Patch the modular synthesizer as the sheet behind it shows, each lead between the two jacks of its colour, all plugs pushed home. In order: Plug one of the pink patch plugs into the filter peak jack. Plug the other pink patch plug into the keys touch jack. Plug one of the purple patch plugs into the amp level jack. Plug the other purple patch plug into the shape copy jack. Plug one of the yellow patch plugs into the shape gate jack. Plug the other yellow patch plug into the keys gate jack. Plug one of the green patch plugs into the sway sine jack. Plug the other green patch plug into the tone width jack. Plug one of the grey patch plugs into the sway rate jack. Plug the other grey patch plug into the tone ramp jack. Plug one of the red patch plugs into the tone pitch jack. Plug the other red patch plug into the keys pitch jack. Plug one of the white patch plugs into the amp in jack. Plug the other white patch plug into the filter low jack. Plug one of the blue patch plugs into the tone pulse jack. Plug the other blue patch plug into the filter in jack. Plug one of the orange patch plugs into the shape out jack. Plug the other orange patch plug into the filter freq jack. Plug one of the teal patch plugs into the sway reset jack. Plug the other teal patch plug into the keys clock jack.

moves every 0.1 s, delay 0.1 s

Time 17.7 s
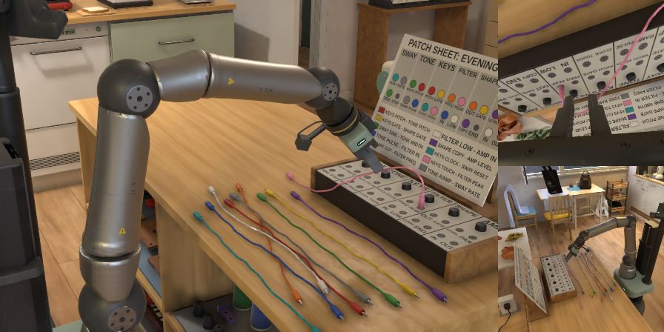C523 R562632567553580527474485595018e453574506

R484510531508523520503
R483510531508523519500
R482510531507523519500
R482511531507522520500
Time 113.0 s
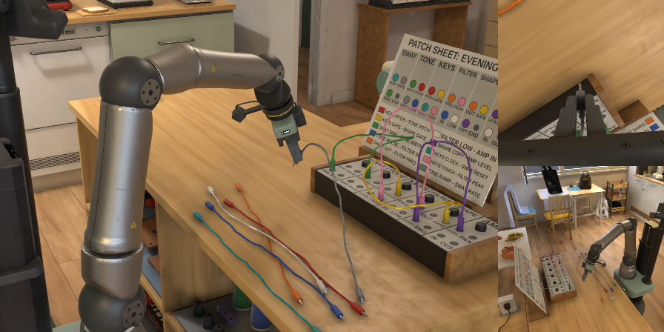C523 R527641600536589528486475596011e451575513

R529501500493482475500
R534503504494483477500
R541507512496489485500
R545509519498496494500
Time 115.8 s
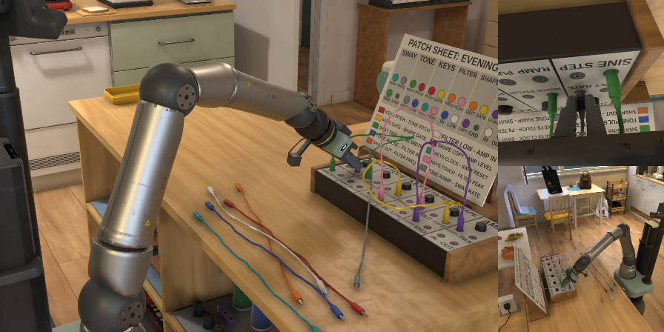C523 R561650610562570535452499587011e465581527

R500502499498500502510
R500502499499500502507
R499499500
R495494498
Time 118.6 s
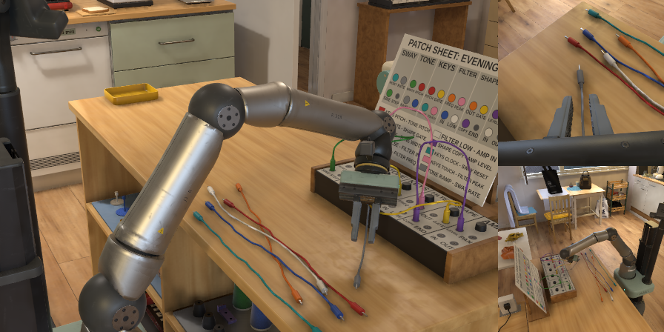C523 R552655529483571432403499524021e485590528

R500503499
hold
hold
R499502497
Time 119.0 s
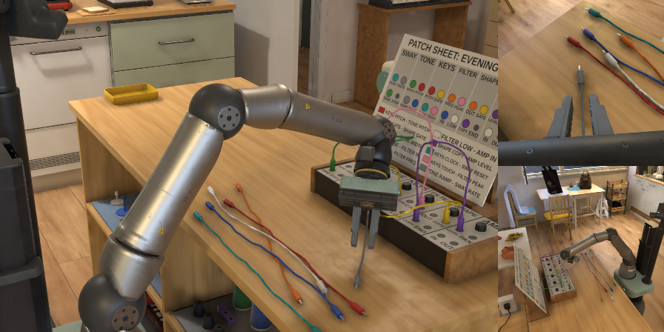C523 R552657528482571431403499524021e485590528

R498504493
R496507486500499500500
R495510480500498500500
R494512478
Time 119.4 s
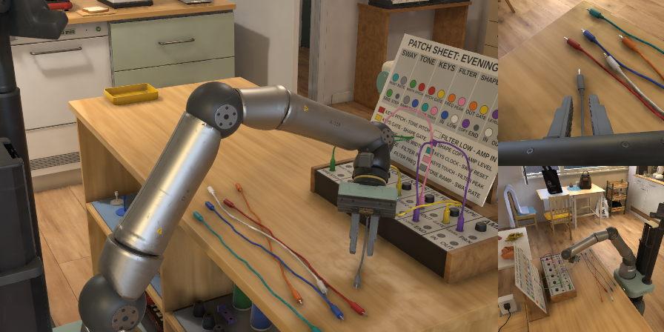C523 R551659524483571431403499523021e484589527

R494513480500499500500
R496512486
R498511492500499500500
R499509495
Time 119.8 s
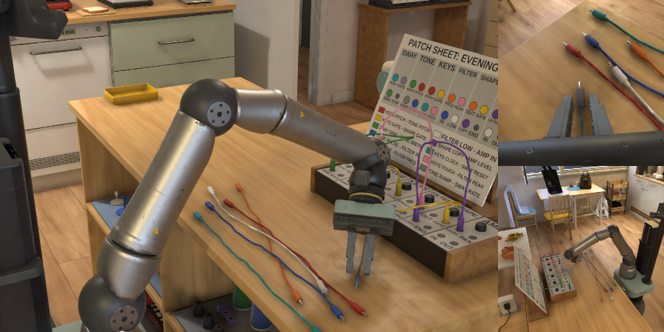C523 R549665516484571431402499522021e482587524

R499507496
R500504498
hold
hold
R500503500500500500480
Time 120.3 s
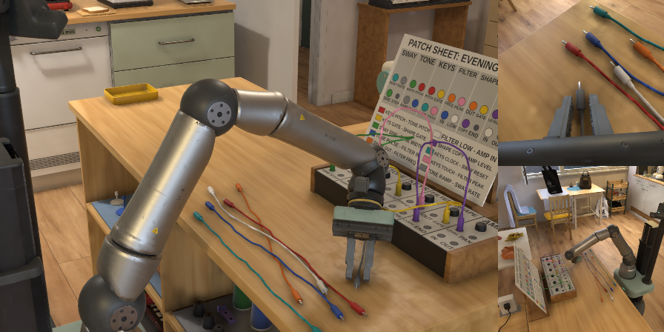C523 R549667515485570431402500521021e482587523

hold
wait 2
R499498499
R499490499
R500474500501501499500
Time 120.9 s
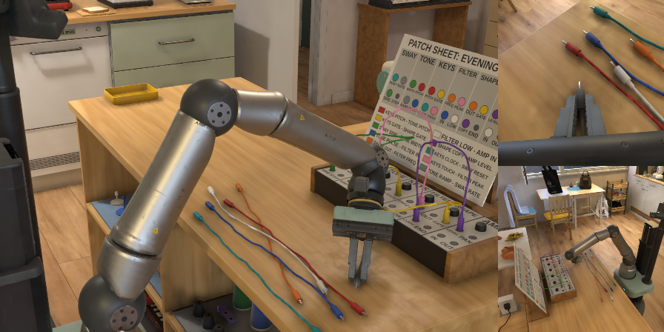C523 R549666515485570431402500521011e482587523

R501458502503502498500
R501449508507504495500
R500446516512506491500
R499449525516508488500
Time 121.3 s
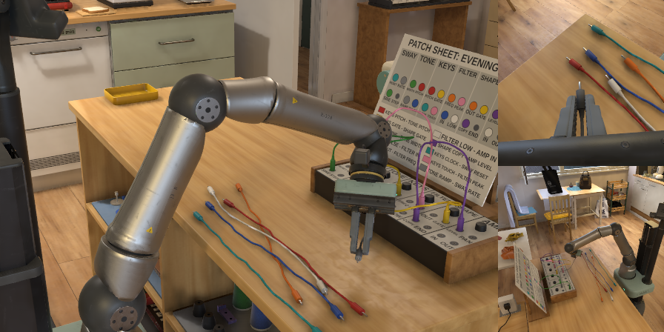C523 R549650516486575435403502524011e477583520

R499455535519510486500
R499464544520511485500
R497472549521511484500
R496477553521511484500
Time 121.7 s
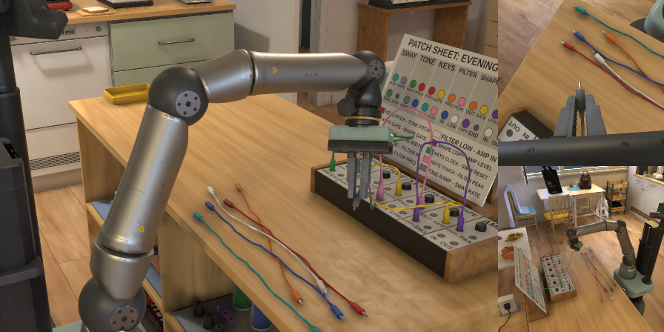C523 R548630531495591460409513540011e470580516

R496480554521511484500
R496481554522511484500
R495481554522511484500
R495482554522511484500
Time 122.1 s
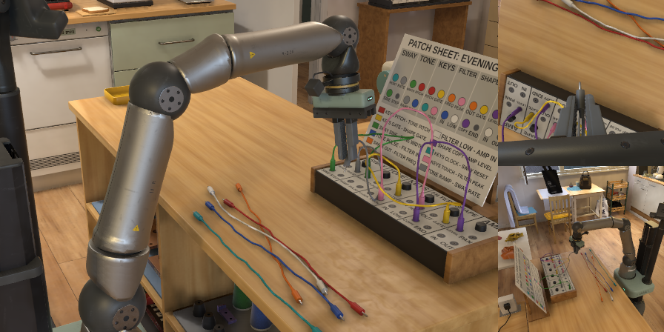C523 R546620554515598490422518560011e462577513

R494483554522511483500
R494492552522511483500
R495508550521511483500
R496527538520510484500
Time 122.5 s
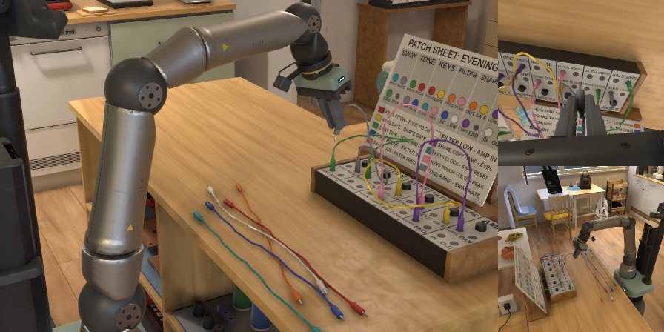C523 R544614578539591517438512577011e453575510

R496545521519509486500
R503554510514507489500
R513555509508503494500
R520544511503501498500
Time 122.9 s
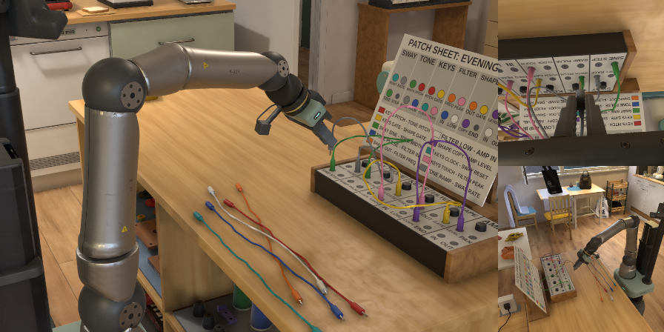C523 R543630589559574532451501587011e447574506

R523526511501500499500
R521513511
R518508509
R512505506
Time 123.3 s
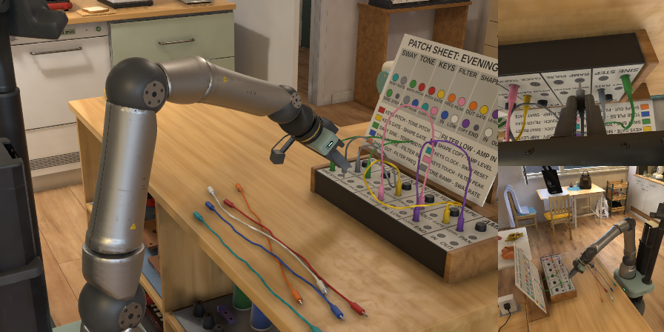C523 R552644594561571534451500587011e455576513

hold
hold
R500500500
hold
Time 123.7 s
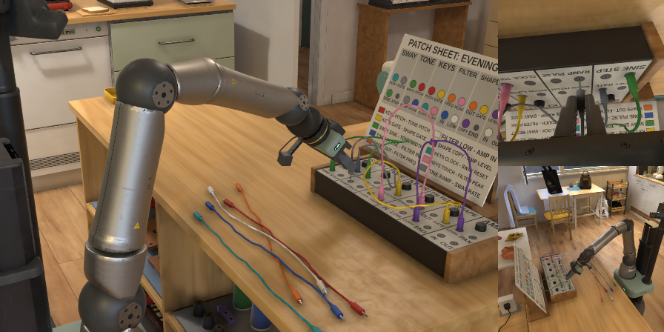C523 R555645596561571534451500587011e457576516

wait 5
R500502500
R501505501
R501506501
R500507500
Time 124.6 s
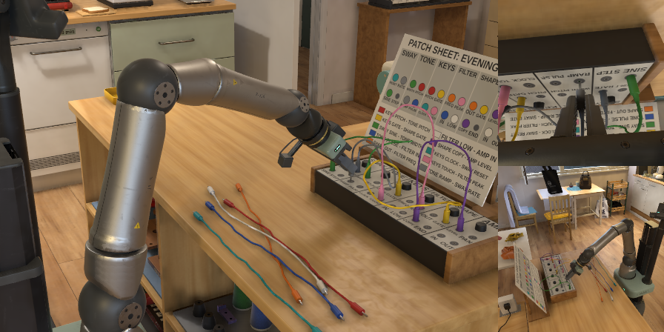C523 R556646596561571534451500587011e458577516

R500509500
R500511500
R500513500
R499514500
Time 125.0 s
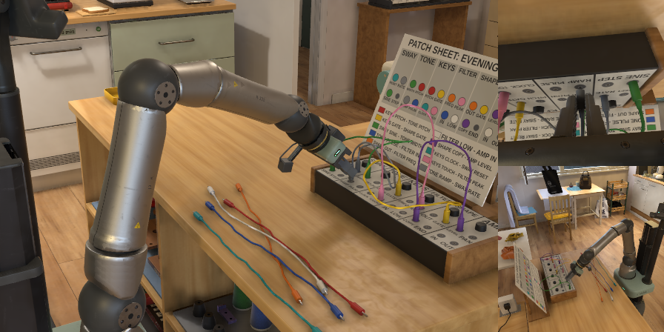C523 R556648596562570535451500587011e458577517

hold
R500509500
hold
hold
R500505500
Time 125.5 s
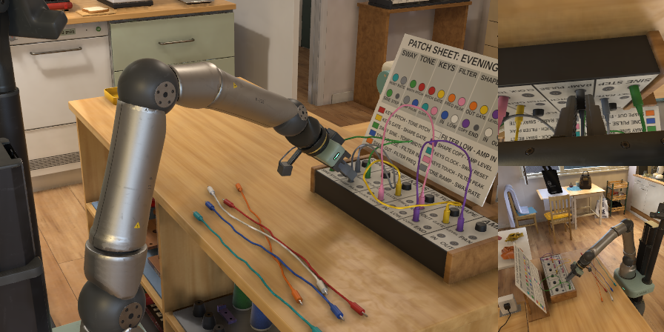C523 R556650596562570535451500587011e458577517

R500502500499500502510
R500501500499500502507
R500499500
R495494498
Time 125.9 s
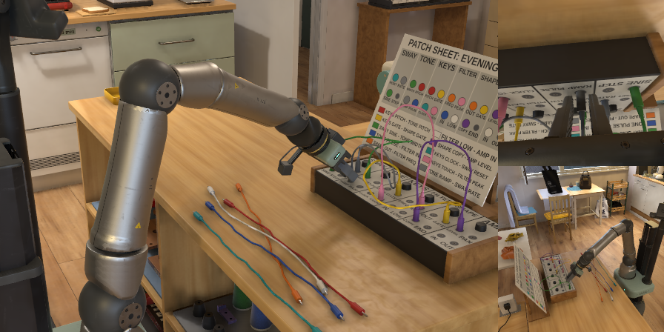C523 R556650596561571534451500587018e458577517

R490489495
R482481491
R475477489500501501500
R470478488502507509500
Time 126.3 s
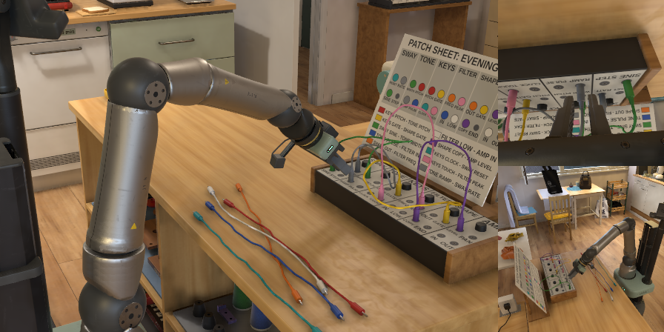C523 R550644593561571534451500587018e454575513

R469484488505513518500
R473490490506516523500
R477496493506517525500
R478502495506518526500
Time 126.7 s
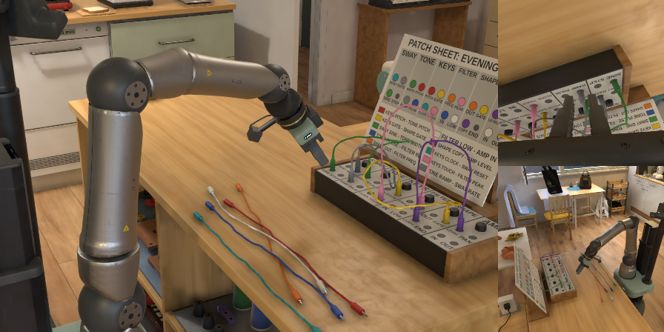C523 R537637588546584529472483594018e448574507

R478504495506518526500
R478506495506518526500
R478507495507518526503
R477507495507518525500
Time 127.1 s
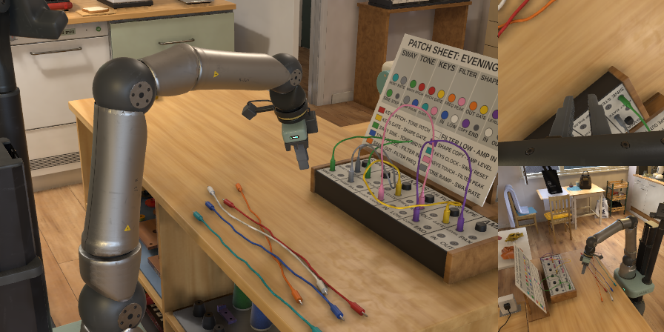C523 R527639586519594529507470595018e450574508

R475508495506518525500
R475508494506518526500
R475508494507517526500
R474508495507517525500
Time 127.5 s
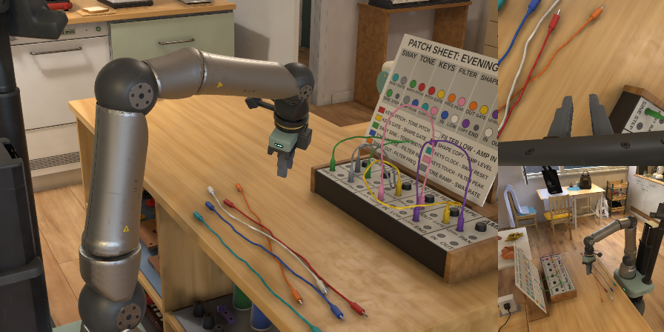C523 R516642584492593536545471585021e451574507

R473508496506517525500
R473510496506517525500
R473513497506517524500
R472517500506516522500
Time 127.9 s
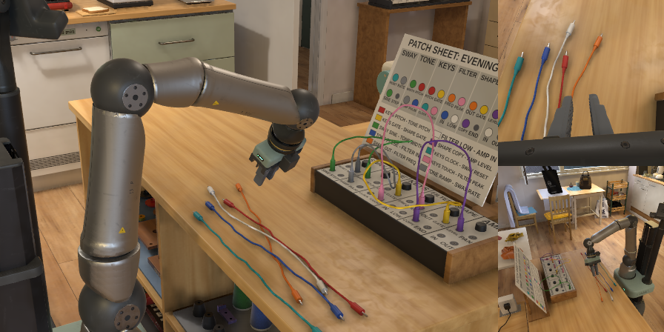C523 R504647582470581550573486567021e450574505

R474521502505513518500
R482520503502507510500
R490516504501502503500
R496509503
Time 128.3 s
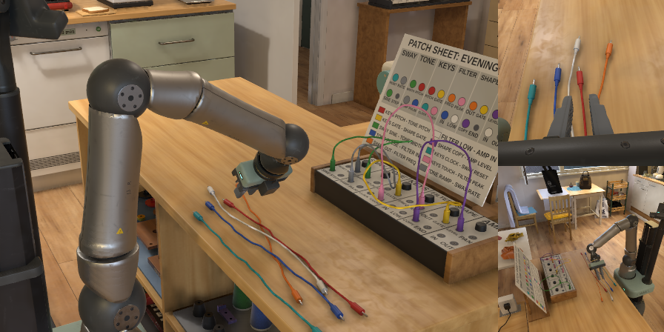C523 R495654582462571559584500554021e449574504

hold
R500500500
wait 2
R498502503
R496504507
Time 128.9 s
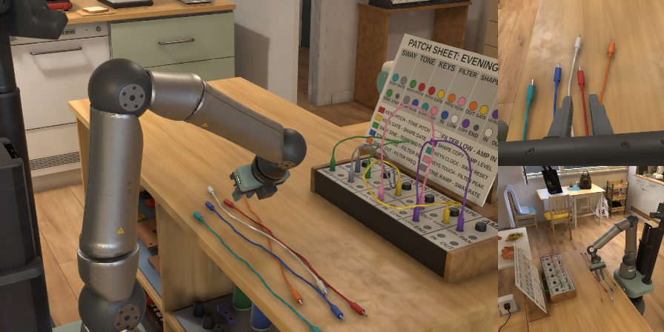C523 R494656583462571560584500554021e449574504

R492508513500499501500
R488511517
R488512519500499500500
R489512517500498500500
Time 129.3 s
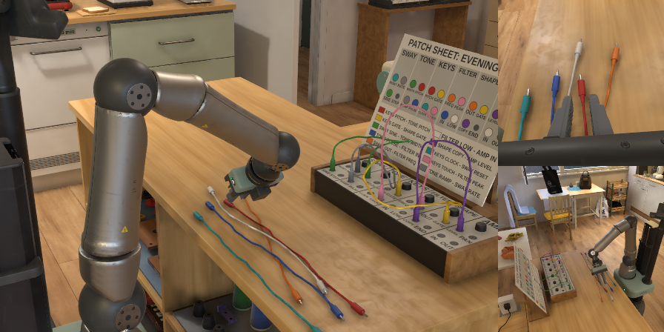C523 R490660589461570559584501555021e451574506

R492513512
R495511507
R497509505
R498507503
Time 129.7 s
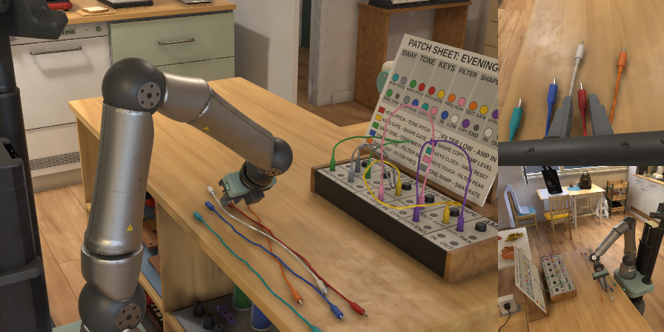C523 R487665594460570559583501556021e453575510

R499504501
hold
hold
hold
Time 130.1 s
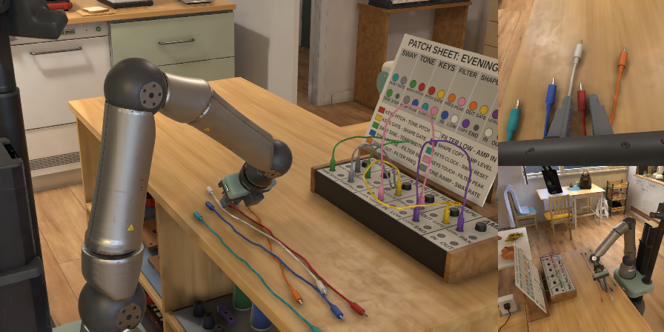C523 R487666594459570559583501556021e454575511

hold
hold
hold
hold
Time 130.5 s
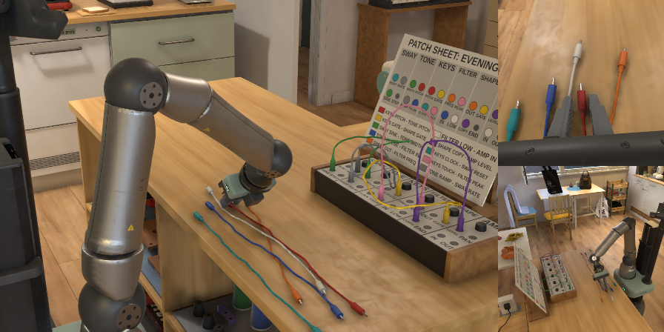C523 R487666594459570559583501556021e454575511

hold
hold
hold
hold
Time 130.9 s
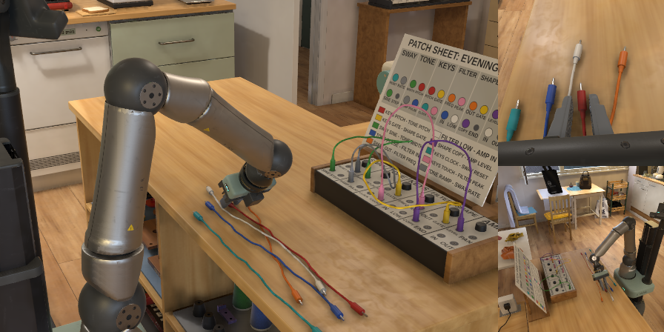C523 R487666594459570559583501556021e454575511

R499503501500500499479
hold
hold
hold
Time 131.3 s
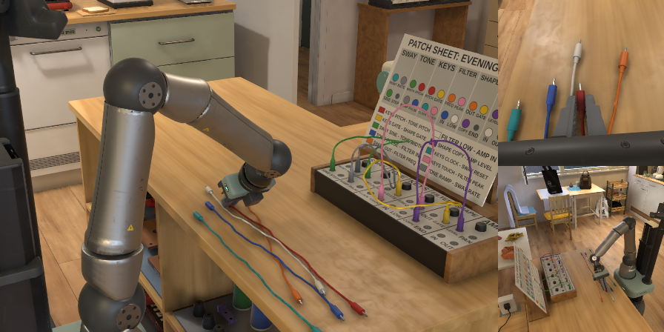C523 R487666594459570559583501556011e454575510

hold
R501496501
R501486501
R505471500499498496500
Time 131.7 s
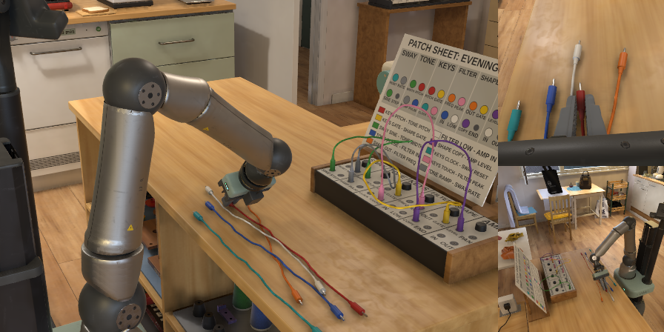C523 R487665595460570559583501556011e453575510

R511460499498494492500
R519460499496489485500
R525466499495485479500
R529473498494483476500
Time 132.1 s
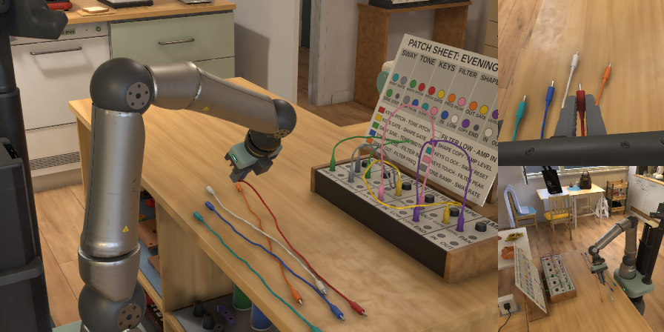C523 R493649594466579551574489566011e449574507

R533479497494483475500
R535486498494483474500
R535491498493482474500
R535493498493482474500
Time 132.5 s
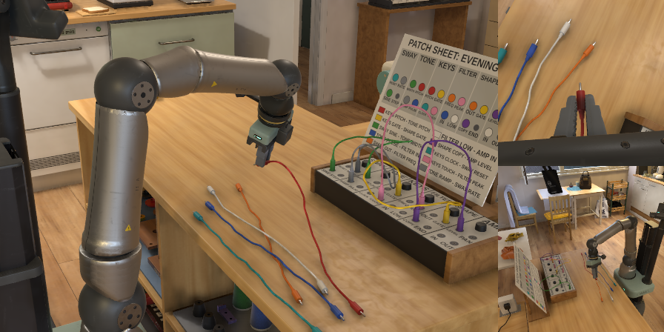C523 R508640593488592537546472584011e450574508

R535495498494482474500
R534496497494482474500
R533497497494482474500
R532497497494482474500
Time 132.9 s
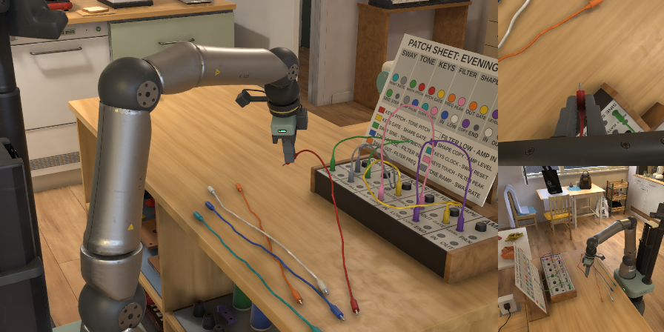C523 R523638592516594529509470595011e451575510

R532497497494482474500
R532498496494482474500
R531500495494482473500
R534503492494483474500
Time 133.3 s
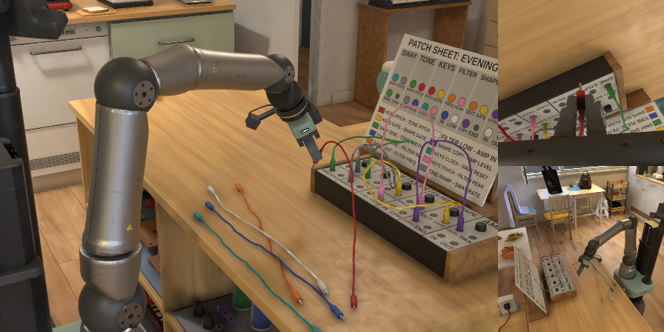C523 R537637591544585529472483594011e450574509

R539507489495484477500
R545513494497489485500
R548517502499496493500
R542515509
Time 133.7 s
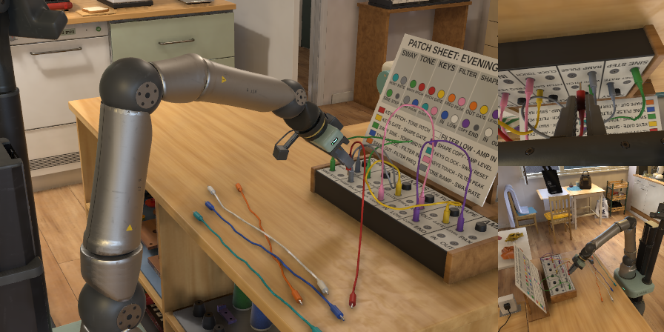C523 R555640589560572534451499587011e452575510

R530510512
R521506511
R516505509
R509502505
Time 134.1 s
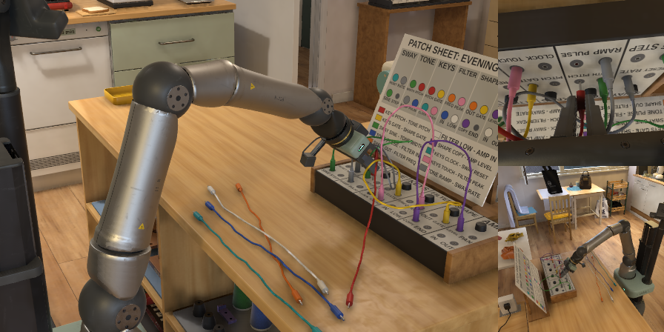C523 R568644593561572534452500587011e464578518

hold
hold
hold
hold
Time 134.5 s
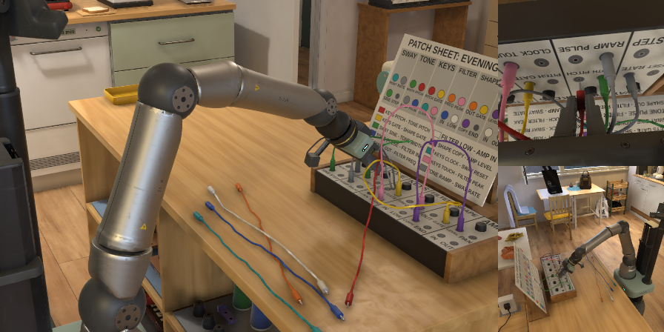C523 R569645594561571534452500587011e466579519

R501503500
R501505499
R501506499
R500507500
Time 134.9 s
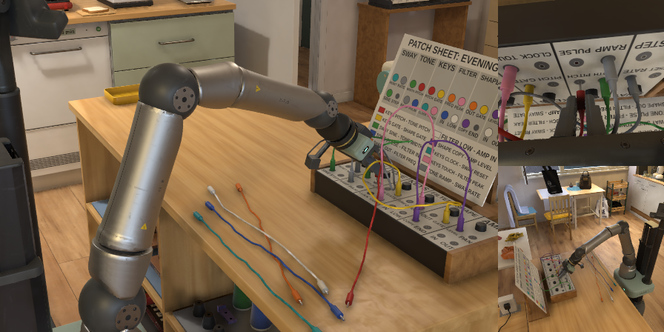C523 R570646594561571534452499588011e466579520

R500508500
R500510500
R500514500
R500514500499500501500
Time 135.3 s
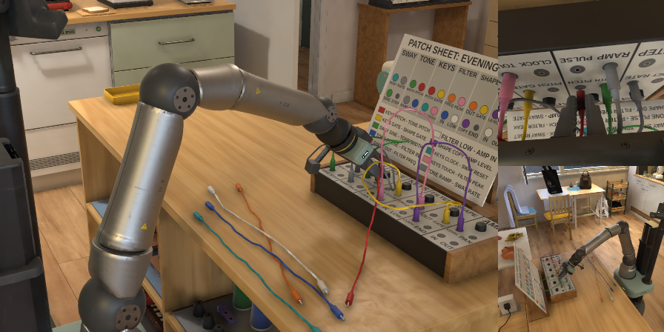C523 R570648594562570535452499587011e466580520

R500514500
hold
hold
hold
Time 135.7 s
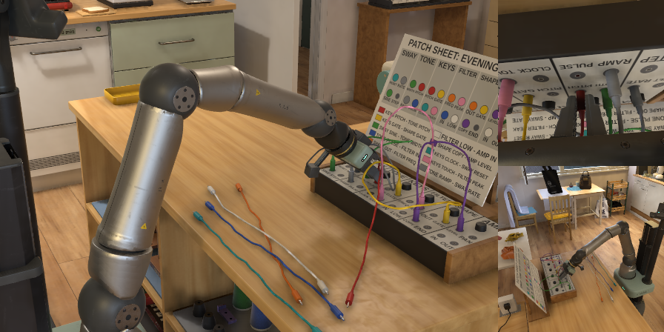C523 R570650594562570535451500587011e466580521

R500505500
R500502500499500502510
R500502500499500502507
hold
